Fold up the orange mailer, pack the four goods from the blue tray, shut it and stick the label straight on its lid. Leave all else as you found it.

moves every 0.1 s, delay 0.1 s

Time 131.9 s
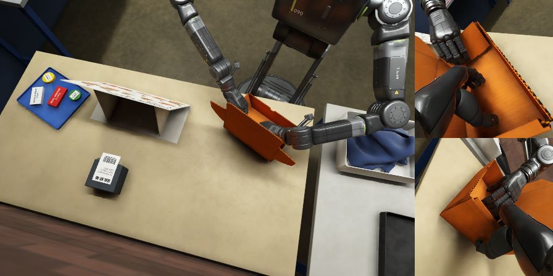C571 R528750365490595470580489441026t515529623i521569625m504571624r488570622l472572609e473671449 L560753343499600500578501437075t516499624i521408626m505410625r488409621l473407608e652698343

R499510500504500499500t506531486i499481494m500492498r500497500l500496500
Rt506527488m500493499r500495500l500495500
R503506498
hold
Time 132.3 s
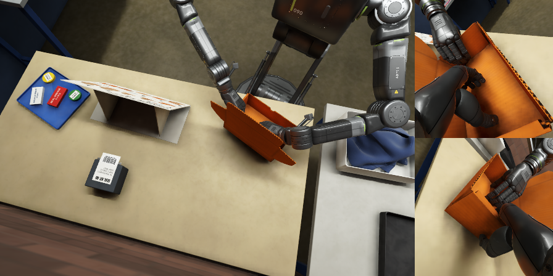C571 R525751367490597476579493439006t513541619i520561623m504562622r488567622l472569609e473669448 L560753343498600500578501437075t516500624i521409626m505411625r488409621l473407608e652698343

hold
R505506496
R505505496t505518492i500490496m500498499
R506505495t502506498i500497499m500499500
Rt503494504i501504502m500503502r500497500l500497500
R504505496t504508499i500497500m501500501
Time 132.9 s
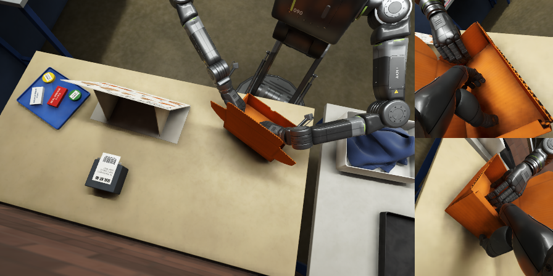C571 R526751367490597476579493439007t513540619i520561623m504562623r488565622l472567609e473669447 L560753343498600500578501437075t516500624i521409626m505411625r488409621l473407608e652698343

R501505498501500500500t505525490i500490497m501495499
Rt506537481i499483494m501491497
R502502499m500493497
Rt506532482i500486494m500493497r500498500l500498500
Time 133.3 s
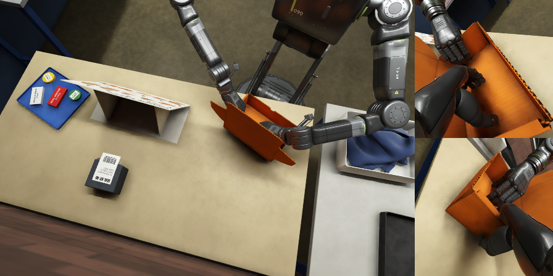C571 R526753366489597477579494439005t514540621i520559623m505560623r488562622l472564609e474669447 L560753343499600500578501437075t516499624i521408626m505411625r488409621l473407608e652698343

Rt506531483i500485494m500493498
Rl500498500
hold
R504501497499499500500m500494497
R505500498496499504500t506532482
R506499499492500508500
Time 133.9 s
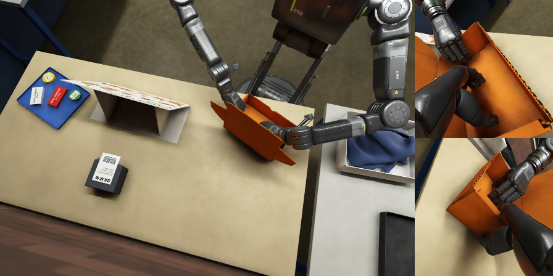C571 R526753367489597477579494439003t514541621i521559623m504559624r488561622l472562609e473670447 L560753343499600500578501437075t516499624i521409626m505411625r488409621l473407608e652698343

R506498499489501511500
R505497499488501512500
R505495498487501513500t505530484i500487495
R505495498486501514500t504529485m500495498
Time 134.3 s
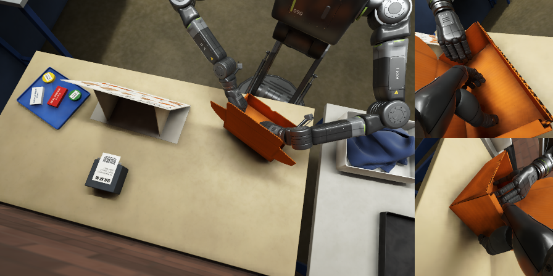C571 R526752367473589464578498438004t515540622i521559623m504559624r488561622l472562609e473681454 L560753343499600500578501437075t516499624i521409626m505411625r488409621l473407608e652698343

R504497498487500512500t503528485i499489496m500496498
R502502498490499508500t500527486i499491496m500498499
R501507498492498506500t498525487i499493497
R501511498493498505500t497524488i499494498m500499500
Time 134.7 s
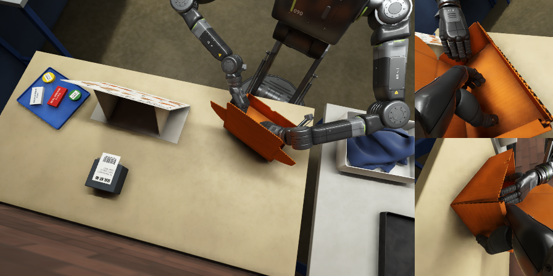C571 R526751366463582455577500437004t518539623i521557623m504558623r488560622l472562609e474687456 L560753343499600500578501437075t516499624i521408626m505411625r488409621l473407608e652698343

R501515498t500522489i499493497m500498499
R500517498t500522490
R500519499
R499522499t501525488i500493497m500498499
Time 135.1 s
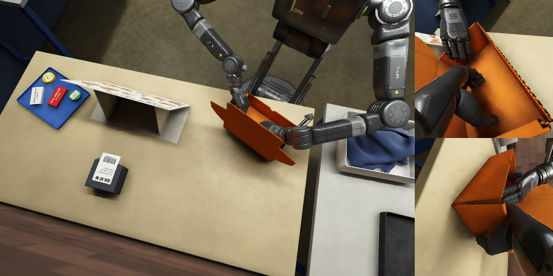C571 R526752366462581455577500436005t518537623i521556623m504558623r488560622l472562609e475688456 L561753343498600500578501437075t515499624i520408626m504411625r488409621l473407608e652698343

R499523499t500513496i500497499m500499500
R499523500495499504500t500501500i500501500m500501500
Rt499501500
Ri500501500m500500501
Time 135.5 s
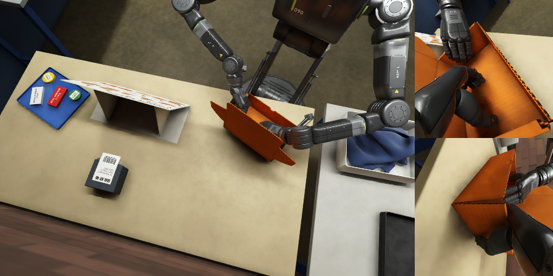C571 R526752365462579453578500437008t518533624i521556622m504558623r488560622l472562609e475688456 L561753343498600500578501438075t515499624i520408626m504411625r488409621l473407608e652698343

Ri500499500m500499500
Ri500497500m500499500
Rt501506498i500499500m500501500r500502500l500502500
R496515502t501502498i500504500m500506500r500506500l500506500
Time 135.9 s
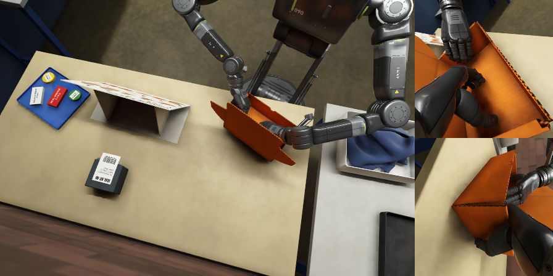C571 R527752365462580453578500437010t517531624i521555623m504557623r488560622l473562609e475689456 L561753343498600499578501437075t515499624i520408626m504410625r488409621l473407608e652698343

R496505502t501505497i500502500m500503500r500503500l500503500
R496492500498499501500t501499498i500506501m500506500r500507500l500506500
R496478498502499498500t500498500i500506502m500504501r500503500l500503500
R498467499507499492500t498492501i500510502m500507502r500506500l500506500
